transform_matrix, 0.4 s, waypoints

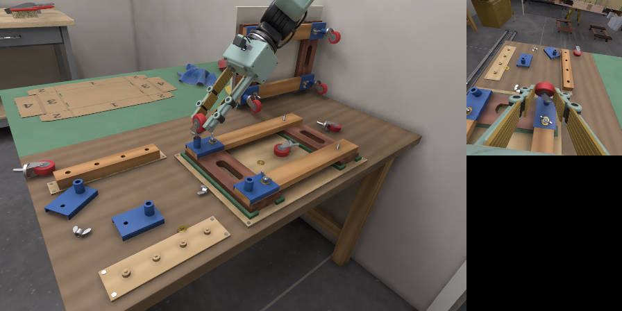R 954 13 950, 1 70 -72, 100 0 0, 48. Base. Camera 358 417 1297, 64 -55 -54, -62 -78 7
matrix: 0.001 1.000 0.006 0.954 0.716 -0.005 0.698 0.013 0.698 0.003 -0.716 0.950; gripper: 0.048
base: 0.000 0.000 0.000

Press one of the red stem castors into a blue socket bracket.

matrix: 0.000 1.000 0.002 0.954 0.714 -0.001 0.700 0.013 0.700 0.001 -0.714 0.940; gripper: 0.038
base: 0.000 0.000 0.001
